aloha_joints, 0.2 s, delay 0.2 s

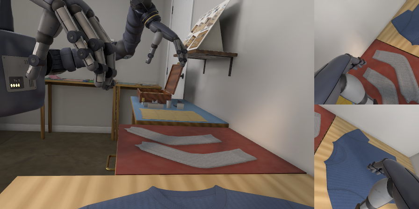R joints 83 63 -45 106 -107 98 -146, 524 -341 1048, 0 0 -100, 100 0 0, 96, tips 15 -12 123, 21 106 124, 4 106 125, -13 107 122, -28 104 102. L joints 106 28 -72 88 71 -97 56, 594 103 1094, 0 0 -100, -100 0 0, 96, tips 15 12 123, 21 -106 124, 4 -106 125, -13 -107 122, -28 -104 102. Torso joints 559. Base. Camera 700 -607 1067, -17 97 -17, 98 18 8
[1.856, 0.486, -1.254, 1.529, 1.246, -1.694, 0.972, 1.00, 0.015, 0.012, 0.123, 0.021, -0.106, 0.124, 0.004, -0.106, 0.125, -0.013, -0.107, 0.122, -0.028, -0.104, 0.102, 1.443, 1.104, -0.791, 1.856, -1.863, 1.716, -2.541, 1.00, 0.015, -0.012, 0.123, 0.021, 0.106, 0.124, 0.004, 0.106, 0.125, -0.013, 0.107, 0.122, -0.028, 0.104, 0.102, 0.559, 0.000, 0.000, 0.000]

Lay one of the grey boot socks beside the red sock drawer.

[1.858, 0.490, -1.252, 1.536, 1.248, -1.696, 0.974, 1.00, 0.015, 0.012, 0.123, 0.021, -0.106, 0.124, 0.004, -0.106, 0.125, -0.013, -0.107, 0.122, -0.028, -0.104, 0.102, 1.447, 1.103, -0.790, 1.860, -1.862, 1.721, -2.538, 1.00, 0.015, -0.012, 0.123, 0.021, 0.106, 0.124, 0.004, 0.106, 0.125, -0.013, 0.107, 0.122, -0.028, 0.104, 0.102, 0.559, 0.077, 0.008, 0.224]
